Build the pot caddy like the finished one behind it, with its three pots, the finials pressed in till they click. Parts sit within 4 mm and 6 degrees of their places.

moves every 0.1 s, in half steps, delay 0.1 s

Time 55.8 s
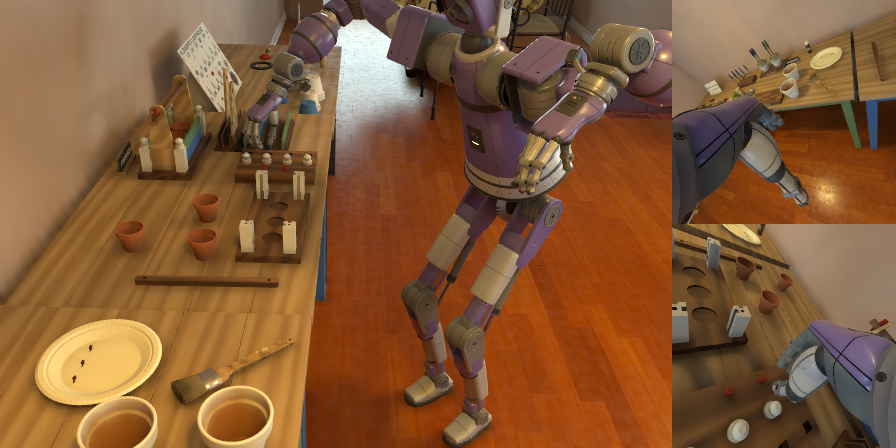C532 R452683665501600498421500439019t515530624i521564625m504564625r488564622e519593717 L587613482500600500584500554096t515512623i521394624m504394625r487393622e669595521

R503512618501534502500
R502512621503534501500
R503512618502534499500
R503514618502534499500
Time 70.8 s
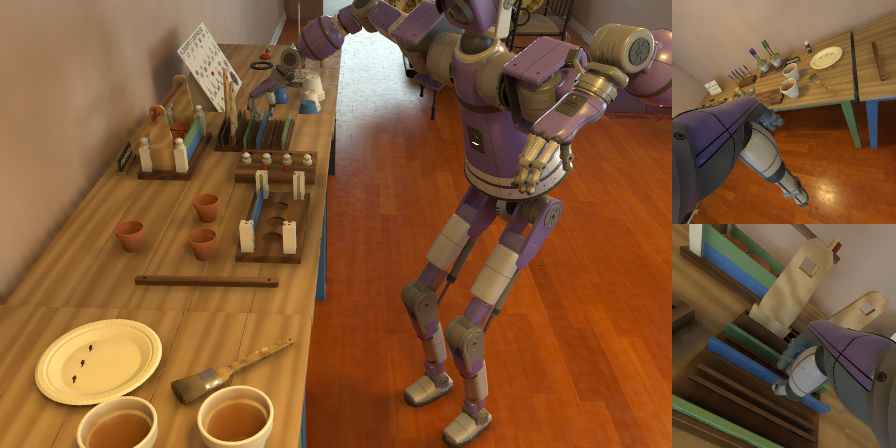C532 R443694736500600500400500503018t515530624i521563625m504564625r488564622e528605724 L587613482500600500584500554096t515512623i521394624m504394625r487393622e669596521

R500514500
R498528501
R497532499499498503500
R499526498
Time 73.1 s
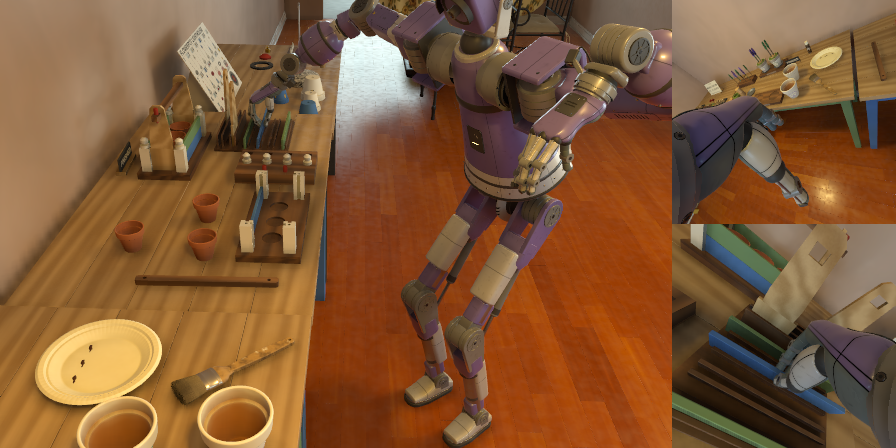C532 R443697736500600500400500503003t516539625i521557624m504557623r488564622e527607723 L587613482500600500584500554096t515512623i521394624m504394625r487393622e669596521

R500462500
R500472500
R500486500
hold
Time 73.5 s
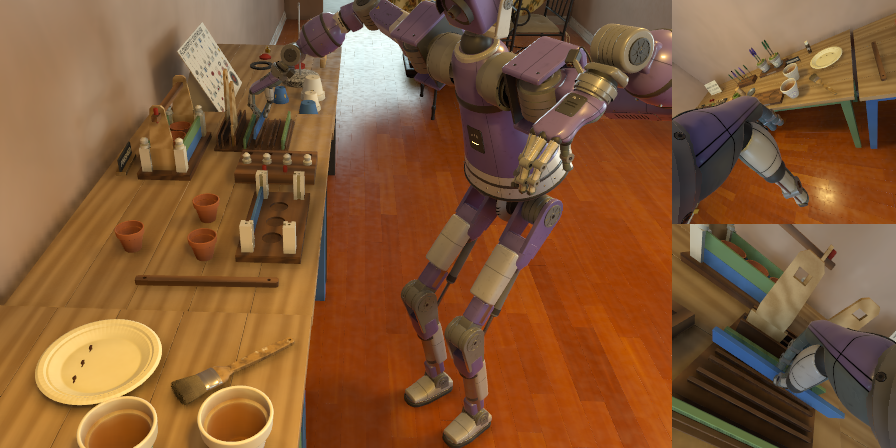C532 R443690736500600500400500503003t516539625i521557624m504557623r488564622e529603724 L587613482500600500584500554096t515512623i521394624m504394625r487393622e669596521

hold
hold
R504490482
R509478463
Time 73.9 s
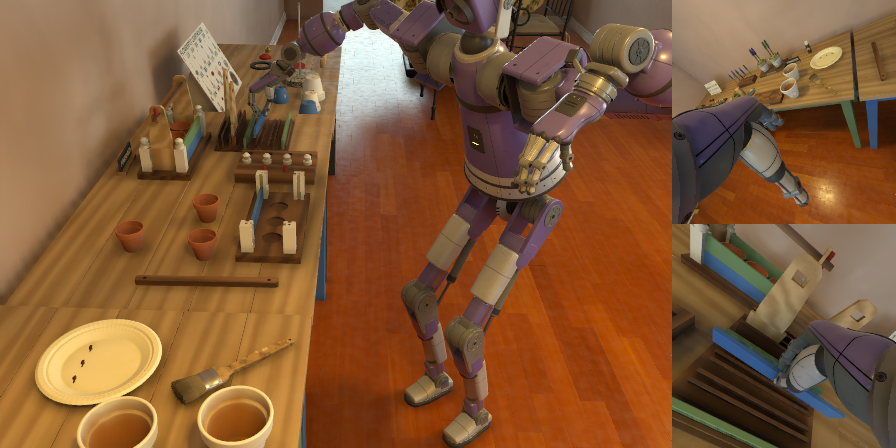C532 R443689736500600500400500503003t516539625i521557624m504557623r488564622e529603724 L587613482500600500584500554096t515512623i521394624m504394625r487393622e669596521

R518472435
R522470414e495424480
R523474399498498497500e486422471
R522476398e492442477
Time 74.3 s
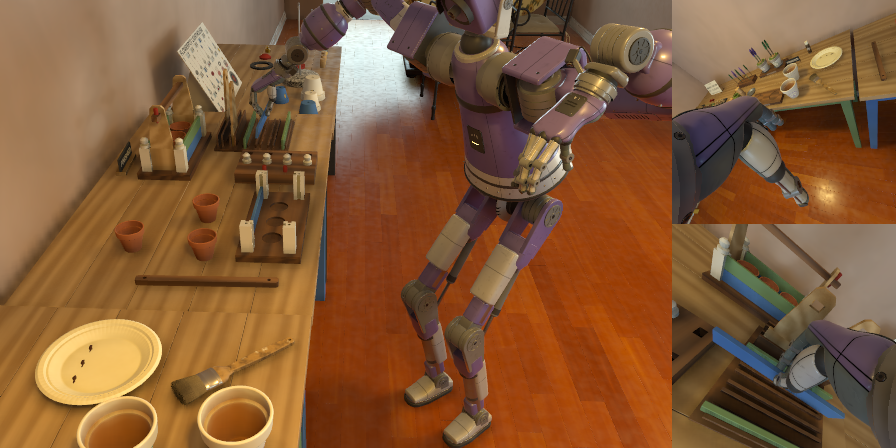C532 R447684722500600500400500503003t516539625i521557624m504557623r488564622e530592722 L587613482500600500584500554096t515512623i521394624m504394625r487393622e669596521

R525478394497500495500
R526478388498500497500
R528476387
R527478386499498498500
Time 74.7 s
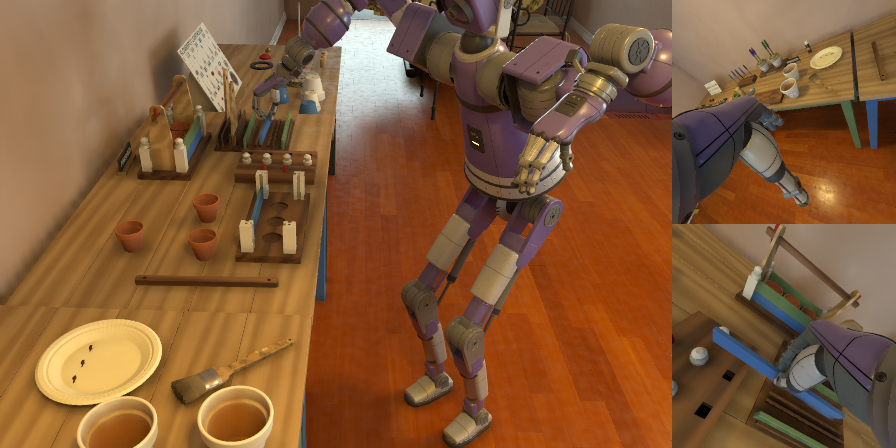C532 R452679699503600499400503502003t516539625i521557624m504557623r488564622e530585720 L587613482500600500584500554096t515512623i521394624m504394625r487393622e669595521

R525480389498498497500
R524482385497498495500
R524482388
R525482382498498497500
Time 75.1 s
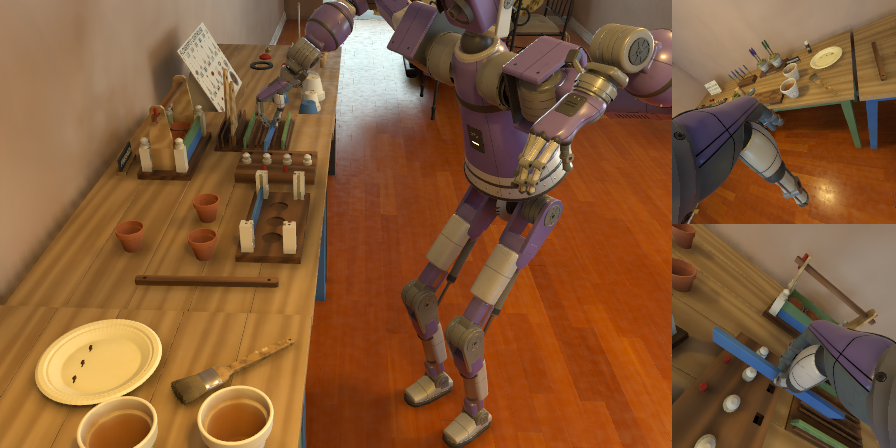C532 R457675676505600498400505501003t516539625i521557624m504556623r488564622e530588721 L587613482500600500584500554096t515512623i521394624m504394625r487393622e669595521

R522484384498498497500
R519488383500498496500
R519494383500498496500
R520500385498498497500
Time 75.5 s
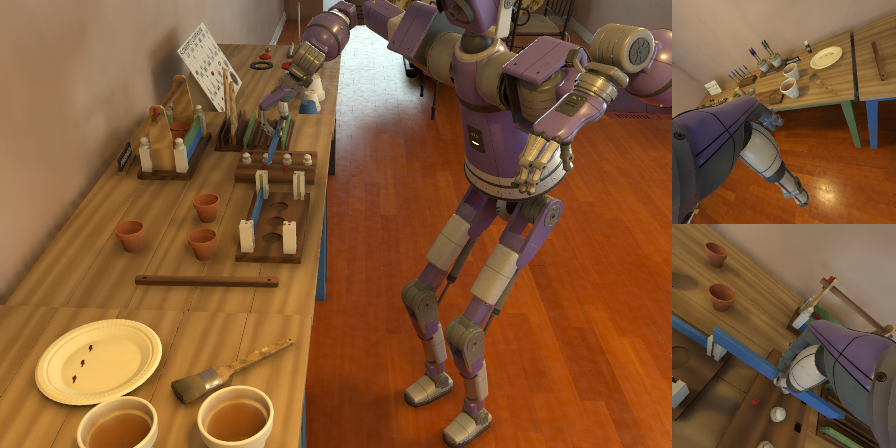C532 R462671652507600498400507500003t516539625i521557624m504556623r488564622e520599719 L587613482500600500584500554096t515512623i521394624m504394625r487393622e669595521

R523504386498500497500
R526504384500500496500e425626416
R529504385500498496500e430604402
R529502385e437582393
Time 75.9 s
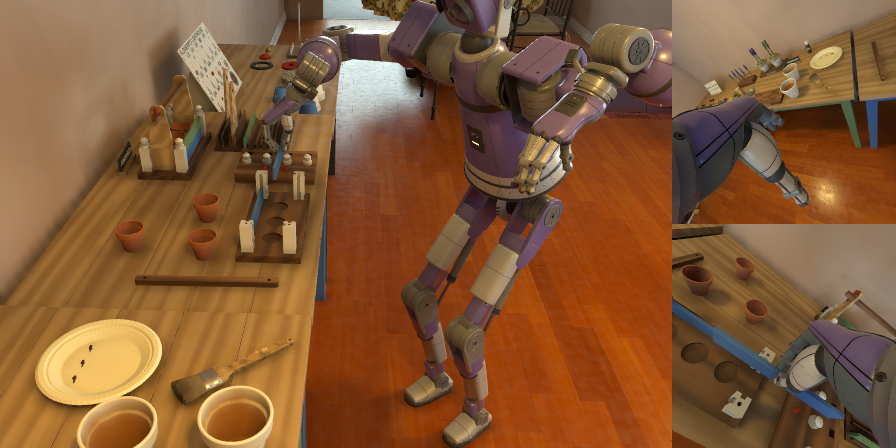C532 R466672629510600497400510499003t516539625i521557624m504556623r488564622e504624707 L587613482500600500584500554096t515512623i521394624m504394625r487393622e669595521

R532504383499498498500e445572382
R532506385498498497500e456560378
R531510393e467548385
R528512404e477530398
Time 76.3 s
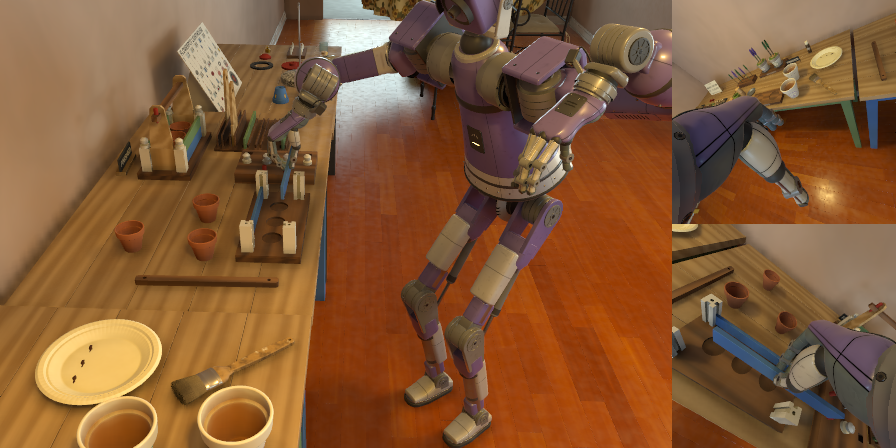C532 R473673605512599497401512498003t516539625i521557624m504556623r488564622e493640684 L587613482500600500584500554096t515512623i521394624m504394625r487393622e669596521

R521516428499498498500e483508429
R513520458e491500464
R505518484
hold
